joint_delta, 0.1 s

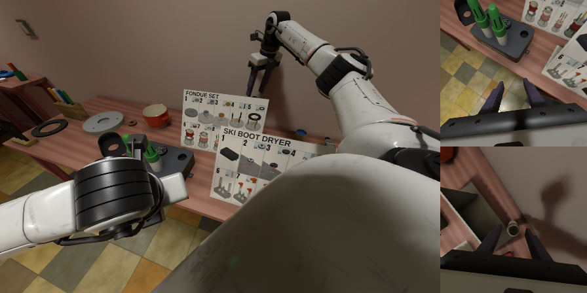R joints 93 63 -73 46 -102 94 -7, 524 -632 237, 19 -4 -98, -21 -98 0, 65. L joints 82 6 -84 120 -119 99 89, 359 -63 172, 39 -15 -91, -35 -94 0, 54. Torso joints 357. Base. Head -42 45. Camera 130 -54 548, 52 -47 -71, -67 -74 0

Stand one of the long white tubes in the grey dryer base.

R491507502512504491508500 B500500500 E500500
